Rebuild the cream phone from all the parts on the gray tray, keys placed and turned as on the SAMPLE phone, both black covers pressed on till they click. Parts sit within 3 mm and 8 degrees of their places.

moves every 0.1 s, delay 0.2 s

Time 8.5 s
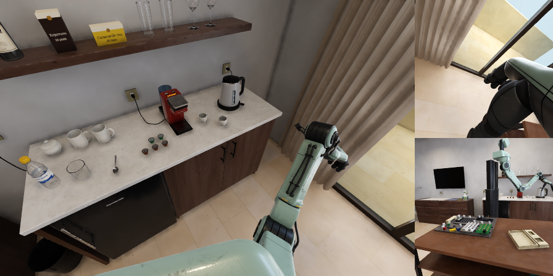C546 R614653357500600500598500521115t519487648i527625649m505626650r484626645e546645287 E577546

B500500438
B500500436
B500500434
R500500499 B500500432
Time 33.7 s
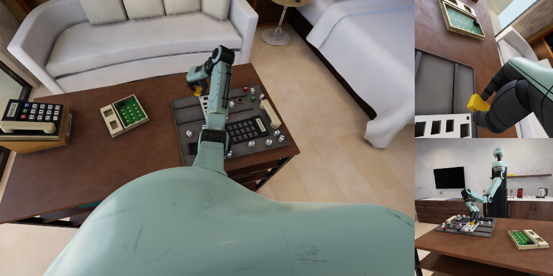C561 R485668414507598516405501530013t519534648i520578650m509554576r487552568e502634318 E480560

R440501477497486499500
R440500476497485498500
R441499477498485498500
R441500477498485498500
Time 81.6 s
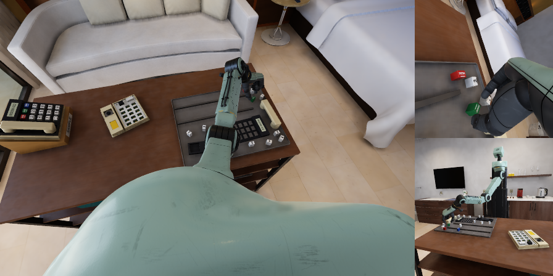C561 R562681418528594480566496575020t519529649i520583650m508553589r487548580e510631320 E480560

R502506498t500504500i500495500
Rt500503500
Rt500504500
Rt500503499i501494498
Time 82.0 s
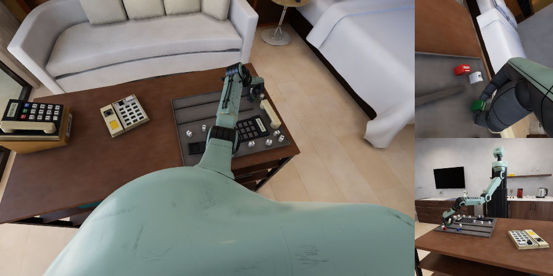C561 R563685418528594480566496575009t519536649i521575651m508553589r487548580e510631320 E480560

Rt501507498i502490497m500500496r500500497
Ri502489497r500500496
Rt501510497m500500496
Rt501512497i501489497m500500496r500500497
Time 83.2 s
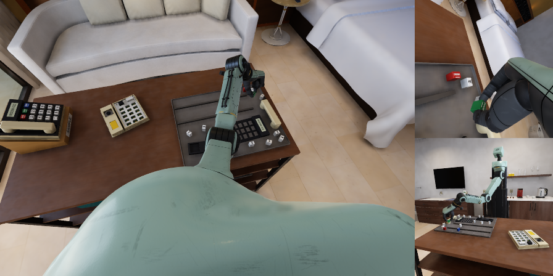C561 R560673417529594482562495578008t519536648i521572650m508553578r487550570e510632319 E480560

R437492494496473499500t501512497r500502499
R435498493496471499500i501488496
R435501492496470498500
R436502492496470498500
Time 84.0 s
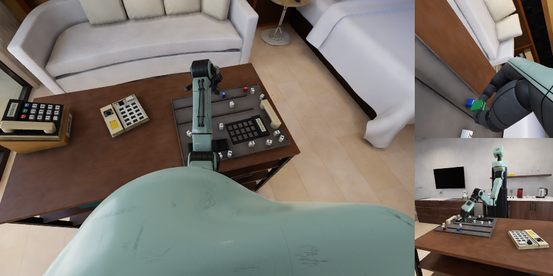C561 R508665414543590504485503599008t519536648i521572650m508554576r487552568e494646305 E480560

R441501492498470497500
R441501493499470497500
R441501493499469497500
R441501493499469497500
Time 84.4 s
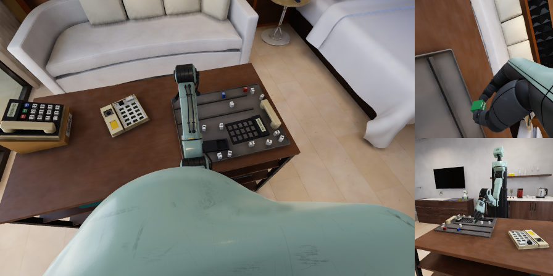C561 R482666411542588522442508581008t519536648i521572650m508554576r487552568e488649301 E480560

R441501493500469497500
R441501493501469498500
R440501494501469498500
R439501494502469498500
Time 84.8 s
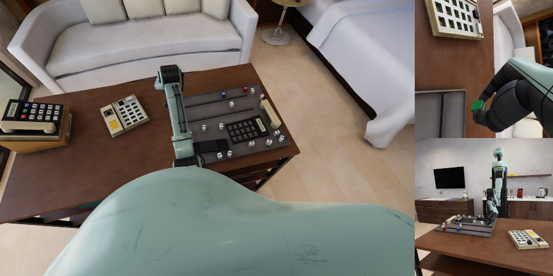C561 R455666409533586540412512546008t519536648i521572650m508554576r487552568e482648301 E480560

R438501493502470498500
R438501493502470498500
R438501494502470498500
R439502494503471499500
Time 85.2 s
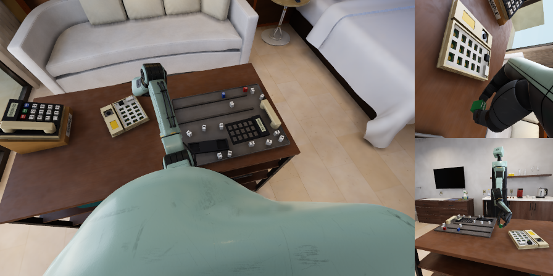C561 R427666407515583554401516503008t519536648i521572650m508554576r487552568e474645304 E480560

R444506493503474500500
R452512493502478500500
R465520495501484501500
R478525497501490501500
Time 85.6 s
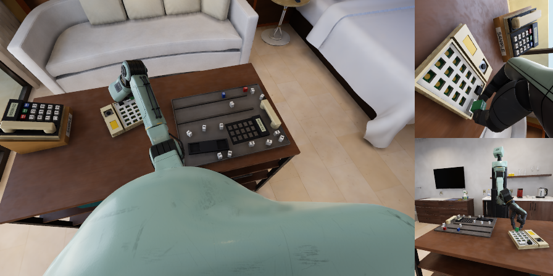C561 R401668405494580559409520464008t519536648i521572650m508554576r487552568e465637310 E480560

R489523499501495501500
R497517500
R500510499
Rt503512497i502489497
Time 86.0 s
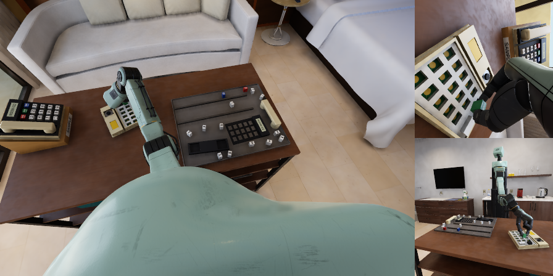C561 R392677404486580559414520452008t519536648i521572650m508554576r487552568e461634312 E480560

hold
hold
R499504500
R499508500500499499500t501511497i501490497
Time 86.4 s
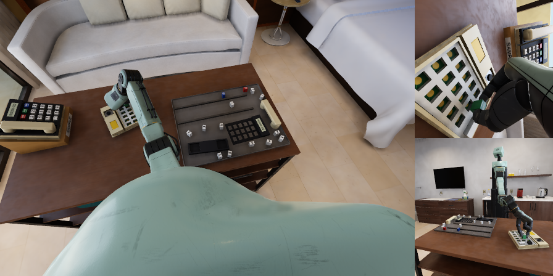C561 R392679404485579559414520452008t521537648i521572650m508554576r487552568e461634312 E480560

R499507499
R499504500t501510497i501491497
R500503499
hold
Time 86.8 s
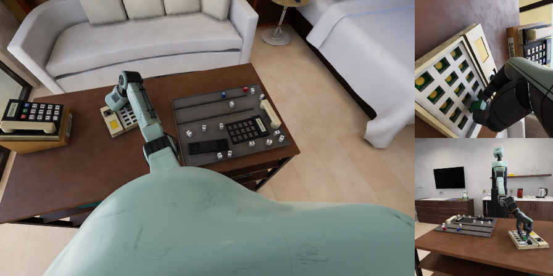C561 R391682404486580559415520452008t521537648i521573650m508554576r487552568e461634312 E480560

R500500498499500500500t501511497i502489497
R500500498497500501500t501512497
R500501501492500502500i502488496
R501501504488500503500
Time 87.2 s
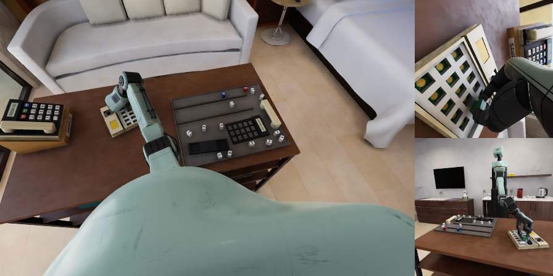C561 R391682403485580558415520451008t520537648i521573650m508554576r487552568e461634311 E480560

R501502505487500502500
R501502505488500501500
R500500504490500501500
R501500503492500501500
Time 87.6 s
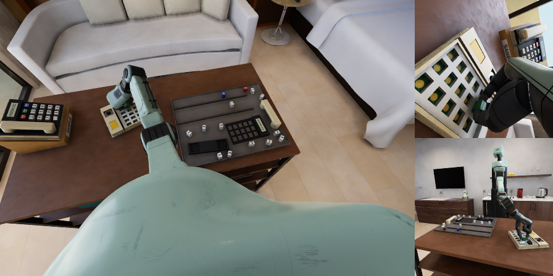C561 R391683404483588544414508449008t520536648i521572650m508554576r487552568e460626319 E480560

hold
hold
hold
R500501499t501510498i501492498
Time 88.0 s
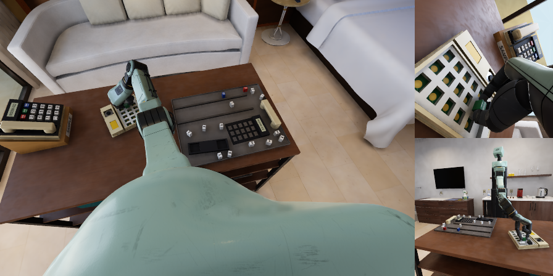C561 R392683405482592535414502449008t520536648i521572650m508554576r487552568e459615326 E480560

Rt500503499i500497499
R500501500t500499500i500501500
hold
Ri500501500
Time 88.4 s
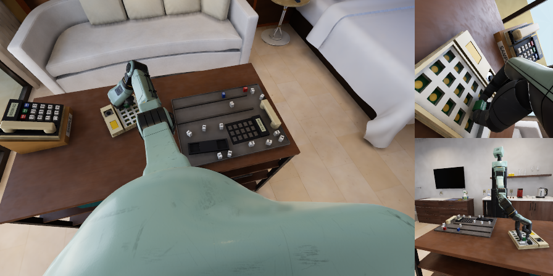C561 R392683405482592535414503449009t520535648i521573650m508554576r487552568e459615326 E480560

R500500500t500499500i500502500
R500497500t500498500i499504500
R500493500t500493500i499509500m500499503r500498503
R499486500t500495500m500499504r500499506
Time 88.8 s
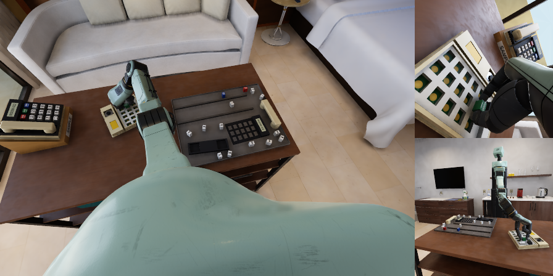C561 R392683405482592535414503449011t520534649i521574650m508554576r487552568e459615326 E480560

R500482500500501500500t500498500m500499509r500499506
R502479500500502500500m500500506r500499507
R506479501500504500500m500500503r500498505
R516485504499512500500m500500503r500498505
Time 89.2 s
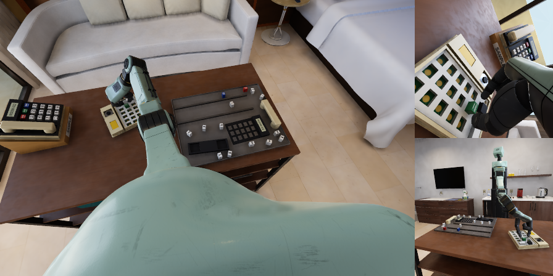C561 R392677405482592536414503449020t519529649i520583650m508553583r487551574e459617325 E480560

R526493506497520499500
R534498507496525499500
R538499508497528500500m499500503
R538500507497530500500
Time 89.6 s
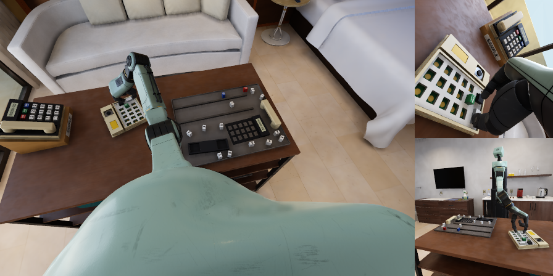C561 R401671407491593536405502470019t520530649i520583650m508553586r487548580e463625321 E480560

R538500507497531500500
R538500507497530500500m500500501
R538500508497530501500
R537500508497530501500
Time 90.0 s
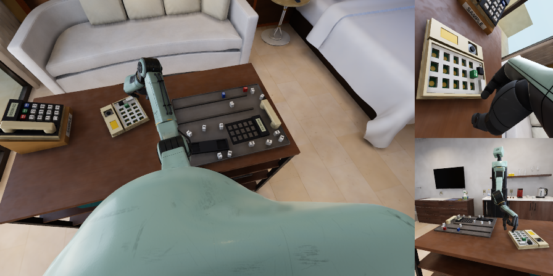C561 R419671410506595532401501516019t520530649i520583650m508552589r487548580e471636313 E480560

R537500508497530501500
R537500508498530502500
R537500507498530502500
R537501507498530502500
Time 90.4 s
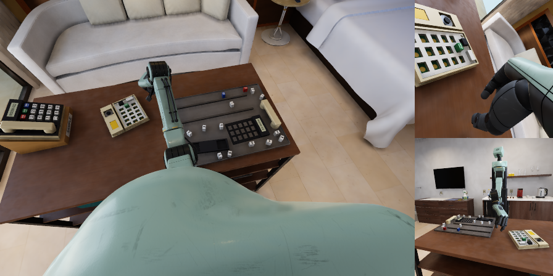C561 R436671412516596522419500558019t520530649i520583650m508552589r487548580e475642308 E480560

R537500508499530502500
R536501508499530502500
R536500507499530502500
R537500507500530502500
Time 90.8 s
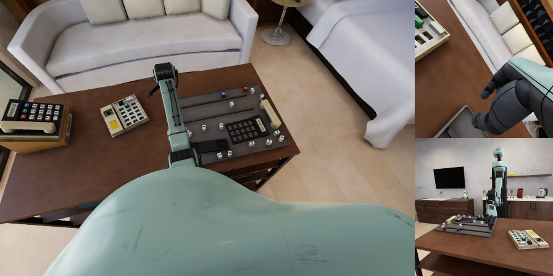C561 R453671415518598511454499589019t519530649i520583650m508552589r487548580e479644306 E480560

R537500507500530502500
R537500507500530502500
R537500508501530502500
R537500507501530502500
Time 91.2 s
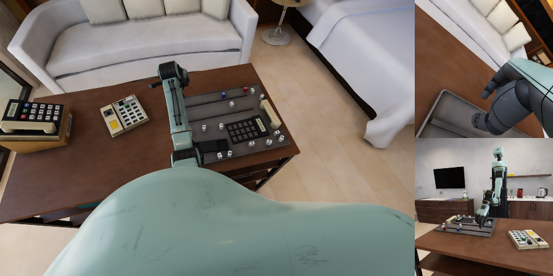C561 R469671417516599502499498600019t520530649i520583650m508552589r487548580e480644306 E480560

R537500507501530502500
R537500507502530502500
R538500507502530502500
R538500507502530502500
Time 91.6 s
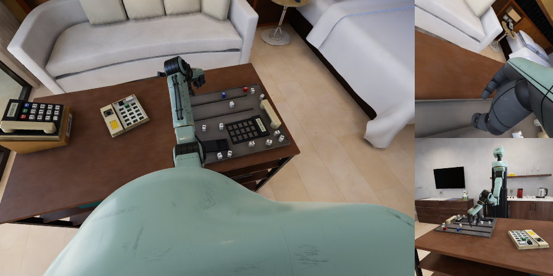C561 R486671420511599497544498590019t520530649i520583650m508552589r487548580e482641311 E480560

R538500506502530501500
R538500506503530500500
R537500507503529500500
R536500506502528500500
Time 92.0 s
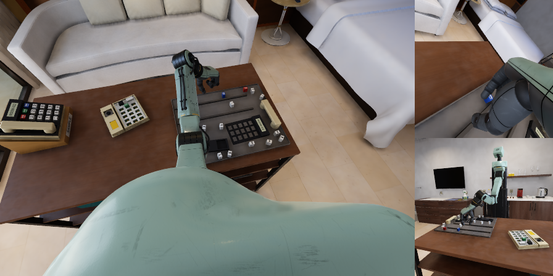C561 R503671422506600497580497560019t520530649i520583650m508552589r487548580e485635318 E480560

R532500505502525500500
R527505504502520500500
R521510503502515500500
R512513501501509499500
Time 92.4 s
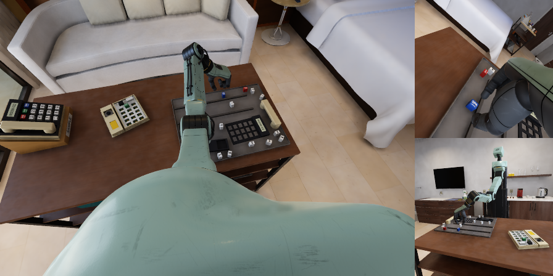C561 R518672425504600499597496523019t520530649i520583650m508552589r487548580e489624327 E480560

R504514500501504499500
R500509500
hold
hold
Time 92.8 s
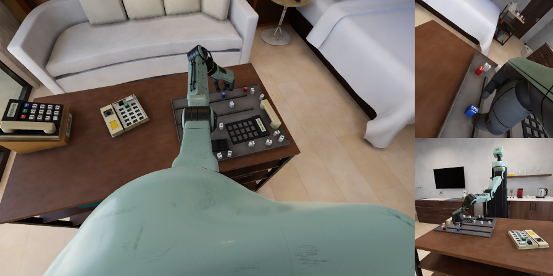C561 R523677425505600500599495511019t520530649i520583650m508552589r487548580e491618331 E480560

R499510501500499500500t500501500i500499500
R499519502500498500500t500505500i500496500
R500518501t500508500i501492500
R501512500500499501500t500511500i501490500
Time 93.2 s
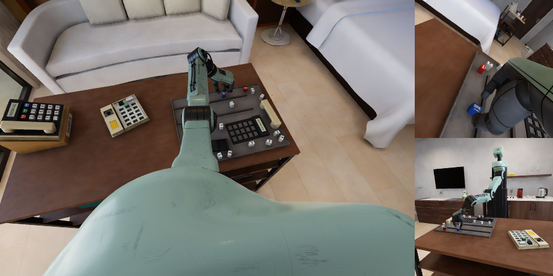C561 R522681426505600500599495512018t520530649i520583650m508552589r487548580e491618332 E480560

R501506500t500501500i500499500
R500502500500500500500t500505499i500495499m500500499r500500499
Rt500501500i500498500m500500501r500501500
Rt500503500i500496500r500500501
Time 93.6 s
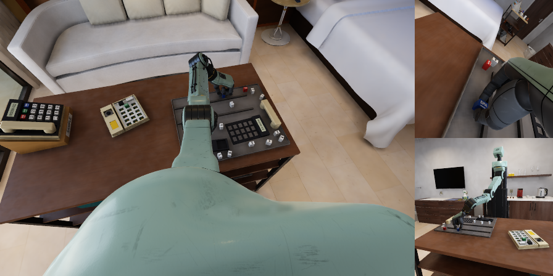C561 R522685426504600500599496513007t520538649i521575650m508552589r487548580e492617332 E480560

Rt500498500i500501500m500500501r500500501
Rt500503499i500497499m500500499r500500499
Rt501508498i501493498m500499496r500500496
Rt501513497i502488497
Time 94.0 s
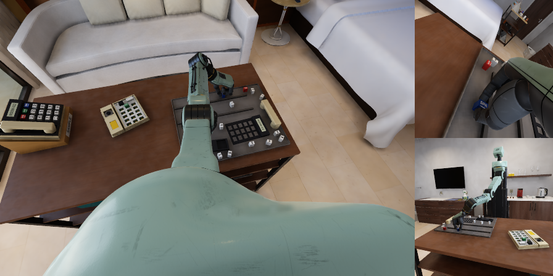C561 R522685426504600500599496513005t520539648i521573650m508552590r487548580e492617332 E480560

R500498500m500500496r500500496
R500494500m500500496r500500497
R500486500m500500496r500500497
R497478499500499500500m500500496r500500497
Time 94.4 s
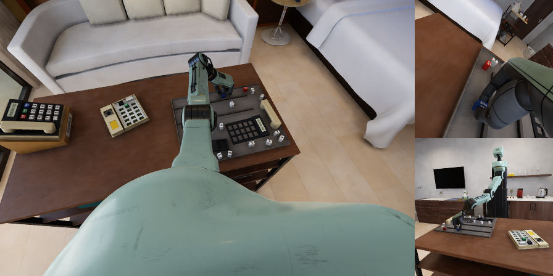C561 R522685426504600500599496513001t520541648i522571650m508552585r487549575e492617332 E480560

R489473498501495499500m500500496r500501497
R481471497501491499500
R472475495501488499500m500500496r500501497
R463484494502484498500
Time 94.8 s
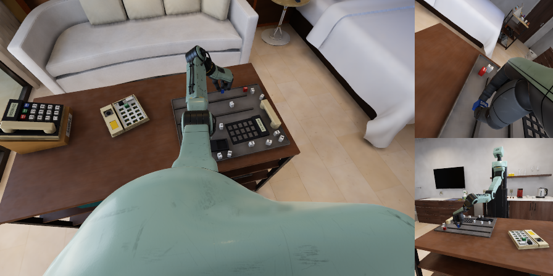C561 R519675425505600502598495518001t519541648i522571650m508552580r487549572e490621329 E480560

R457492493503480498500m500501497r500501497
R449496492504476499500
R441498491504472499500
R437500490505470499500
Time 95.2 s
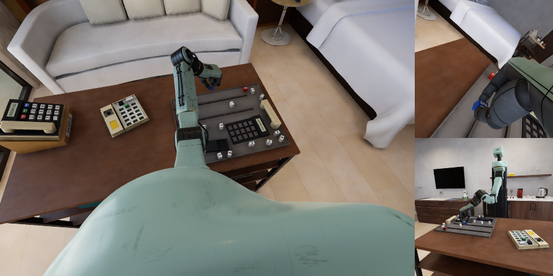C561 R502668423506600507590491543002t519541648i522571650m508553576r487550568e485632320 E480560

R437501490506470500500
R437501490505469501500
R437501490505469502500
R437501491505469503500
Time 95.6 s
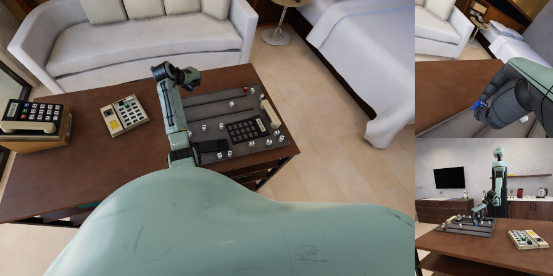C561 R475667420502599517561485577002t519541648i522571650m508553576r487551568e478644307 E480560

R437501491505469504500
R437501491505469504500
R437501491505469505500
R437501492504470505500
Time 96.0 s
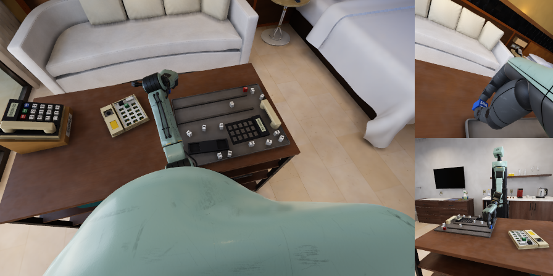C561 R446668416490597522520480596002t519541648i522571650m508553576r487551568e476649298 E480560

R437500492503471505500
R441502493502473506500
R446507493502475506500
R459514494502481505500
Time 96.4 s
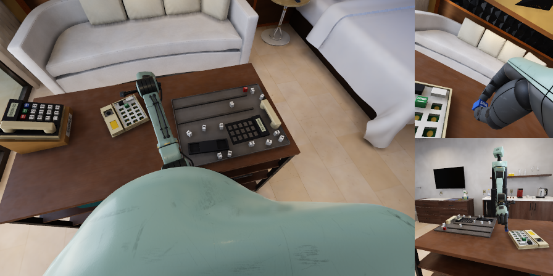C561 R417668413475595519478475594002t519541648i522571650m508553576r487551568e473649298 E480560

R474522496501489504500
R487524499500494502500
R496521500
R500513500
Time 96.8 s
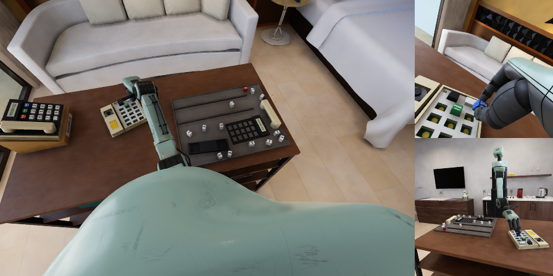C561 R401675410467593514457472586002t519541648i522571650m508553576r487551568e470646300 E480560

Rt502511497m500501500r500501499
R500500500500500501500
R500500500
hold
